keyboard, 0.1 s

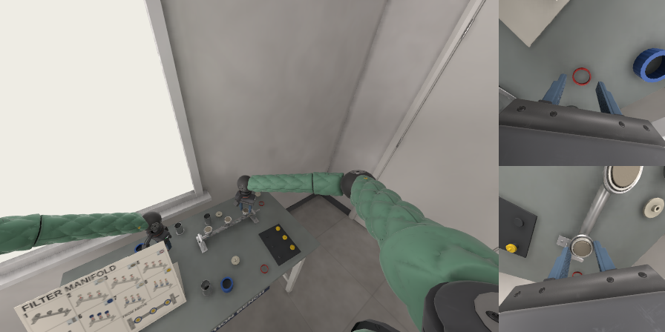R -20 799 656, 0 100 0, -94 0 33, 43. L -453 871 474, 0 100 0, -93 0 36, 56. Base. Camera 1710, 0 59 81, 100 0 0

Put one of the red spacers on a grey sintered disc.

R> d2 r5 w2 z13
